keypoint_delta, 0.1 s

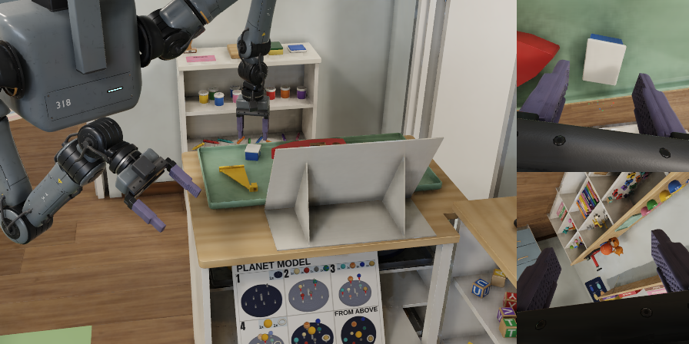R -158 700 1133, 75 54 -38, 61 -32 72, 94. L -14 901 1888, 0 100 0, -98 0 17, 66. Base. Camera 1746, 0 48 88, 100 0 0

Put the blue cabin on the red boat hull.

R500500500 L500504500 B500500500
